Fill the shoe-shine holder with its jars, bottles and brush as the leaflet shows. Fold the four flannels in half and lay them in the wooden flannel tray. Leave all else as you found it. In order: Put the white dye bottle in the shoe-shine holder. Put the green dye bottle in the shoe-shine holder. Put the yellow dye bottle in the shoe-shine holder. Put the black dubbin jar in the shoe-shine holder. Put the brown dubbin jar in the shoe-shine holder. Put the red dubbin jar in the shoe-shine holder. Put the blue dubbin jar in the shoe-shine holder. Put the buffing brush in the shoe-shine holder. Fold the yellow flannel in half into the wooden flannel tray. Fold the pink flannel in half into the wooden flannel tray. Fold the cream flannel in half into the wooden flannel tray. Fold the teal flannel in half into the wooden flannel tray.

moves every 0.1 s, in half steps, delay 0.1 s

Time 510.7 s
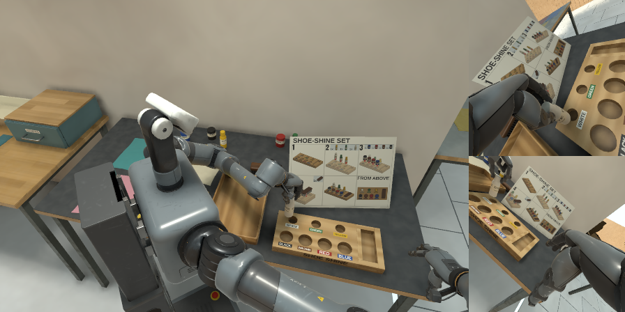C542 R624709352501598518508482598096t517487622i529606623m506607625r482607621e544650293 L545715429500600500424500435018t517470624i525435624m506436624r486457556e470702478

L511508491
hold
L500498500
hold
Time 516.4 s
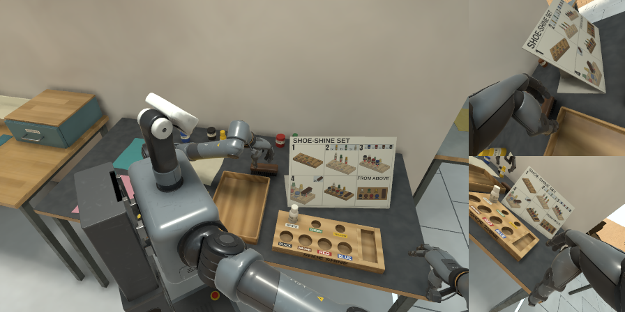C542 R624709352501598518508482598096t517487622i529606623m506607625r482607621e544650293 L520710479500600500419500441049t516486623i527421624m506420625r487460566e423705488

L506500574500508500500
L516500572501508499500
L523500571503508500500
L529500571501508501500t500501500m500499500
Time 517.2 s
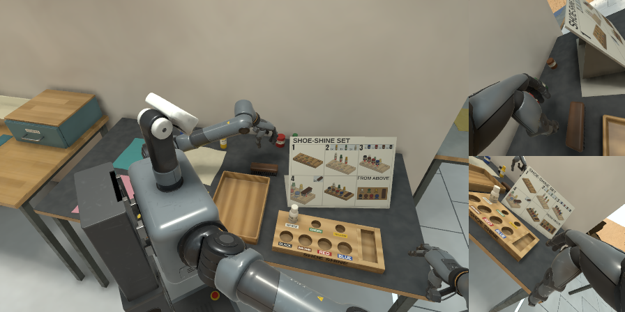C542 R624709352501598518508482598096t517487622i529606623m506607625r482607621e544650293 L528710510500600500412500452051t516487623i527420624m506420625r487460566e425700492

L543502562500508500500
L544502558501508499500
L546506554501506499500t501501500
L548508551501504499500
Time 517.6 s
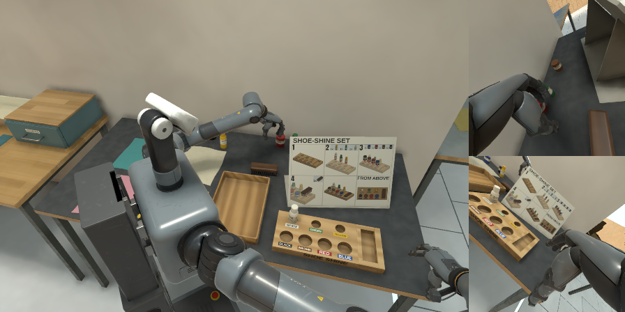C542 R624709352501598518508482598096t517487622i529606623m506607625r482607621e544650293 L537711524499600500409499457051t516487623i527419624m506419625r487460566e434696495

L554510545501504499500
L558514544501506499500
L564516541501506499500
L565518536501504499500
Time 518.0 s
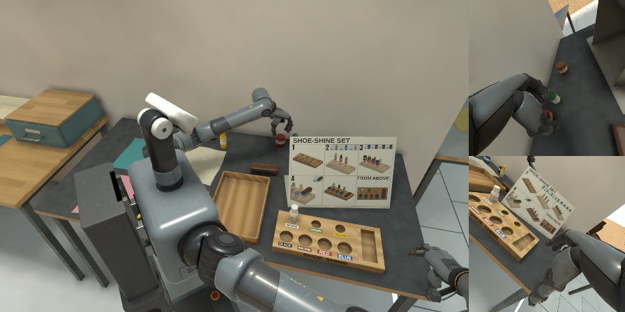C542 R624709352501598518508482598096t517487622i529606623m506607625r482607621e544650293 L548713534499600500408499461052t517487623i527419624m506419625r487460566e446692496

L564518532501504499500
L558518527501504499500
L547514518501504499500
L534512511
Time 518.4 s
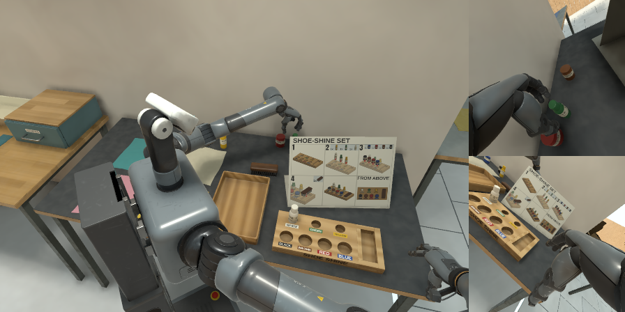C542 R624709352501598518508482598096t517487622i529606623m506607625r482607621e544650293 L562717542500600500407500464052t517487623i527419624m506419625r487460566e461687494

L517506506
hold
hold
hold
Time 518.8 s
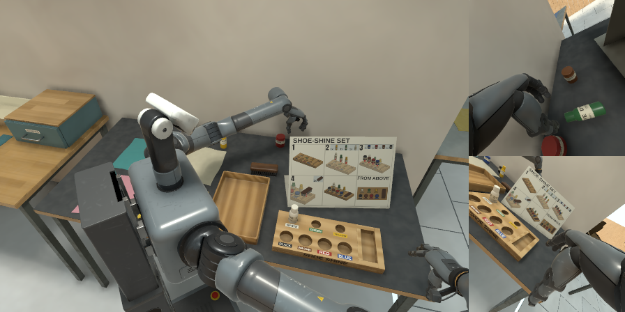C542 R624709352501598518508482598096t517487622i529606623m506607625r482607621e544650293 L566718543500600500406500466052t517487623i527419624m506419625r487460566e466685493

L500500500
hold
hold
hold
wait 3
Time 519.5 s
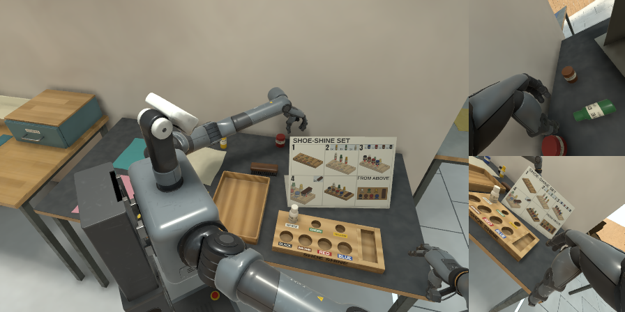C542 R624709352501598518508482598096t517487622i529606623m506607625r482607621e544650293 L566718543500600500406500465052t517487623i527419624m506419625r487460566e466685493

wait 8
L499508499494504497500
L499516496490508493500t500499500i500501500
L497524494487510490500
L496528493484512490500
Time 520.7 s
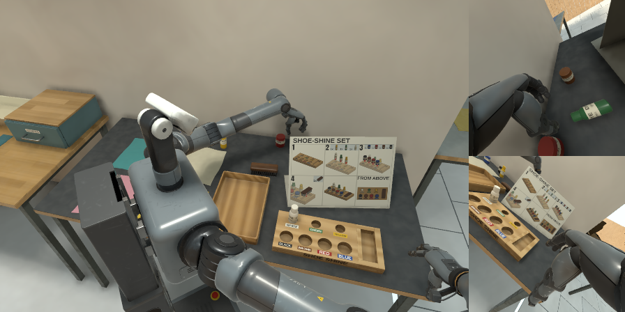C542 R624709352501598518508482598096t517487622i529606623m506607625r482607621e544650293 L566720543503600495405502469052t517487623i527419624m506419625r487460566e466686493

L496530493483512489500m500501500
L496532490483512489500
L496534490483514489500i500501500
L496530493483514489500
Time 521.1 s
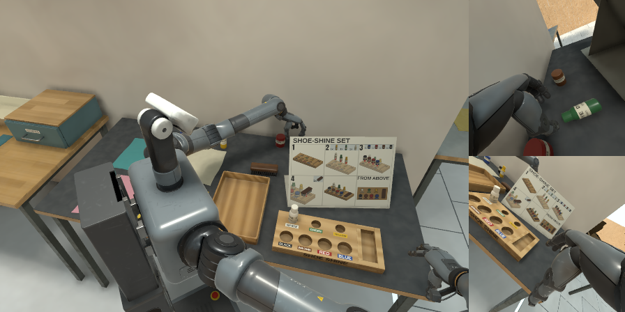C542 R624709352501598518508482598096t517487622i529606623m506607625r482607621e544650293 L566727540510598482403506477050t517487623i527420624m506420625r487460566e465687492

L497528494484512490500t500499500
L497526494486510492500
L499520496489508494500
L497512497493506496500
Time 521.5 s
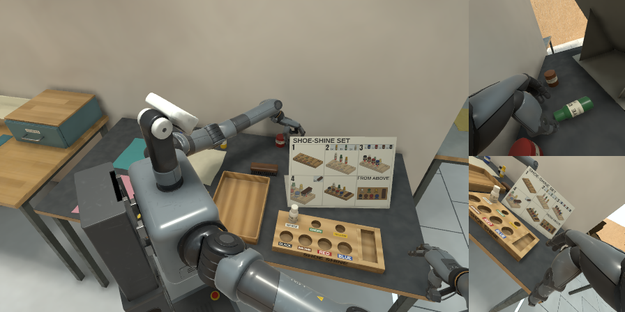C542 R624709352501598518508482598096t517487622i529606623m506607625r482607621e544650293 L565733538515594470402511485049t517486623i527421624m506420625r487460566e469686491

L499506499
L499502499499500499500
hold
hold
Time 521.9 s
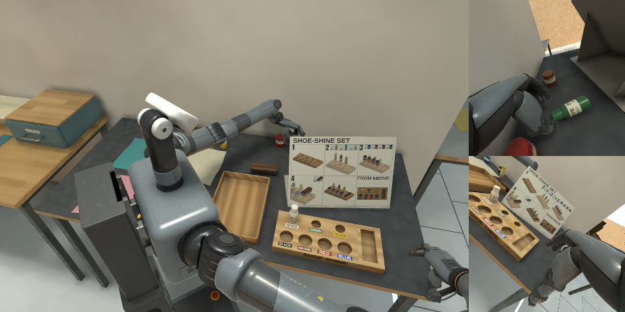C542 R624709352501598518508482598096t517487622i529606623m506607625r482607621e544650293 L565735538516593468402512487049t517486623i527421624m506420625r487460566e471685490

L501518496
L503534489t500495500i500502500m500502500r500500499
L506538486t499498500r500500501
L506534489t500496500i500502500m500502500r500500499
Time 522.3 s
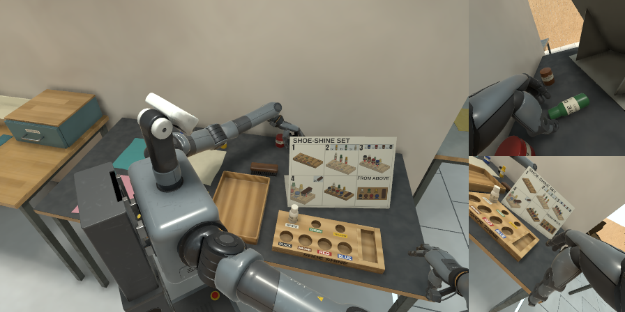C542 R624709352501598518508482598096t517487622i529606623m506607625r482607621e544650293 L565739536516593468402512487047t517484623i526421624m506421625r487460566e471686489

L506526489t499500500m500502500r500500501
L503520492t500496500i500502500r500500499
L501514496t500500501r500500501
L501508499t500496500i500502500m500502500r500500499
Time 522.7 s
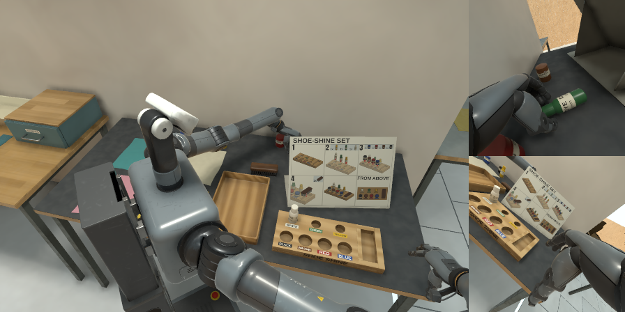C542 R624709352501598518508482598096t517487622i529606623m506607625r482607621e544650293 L566745534516593468402512487042t517482623i526423624m506423624r487460566e473687488

Lt500501500i500501500m500501500r500500501
hold
Lm500499500
Lt500495500i500504500m500505500
Lt500495500
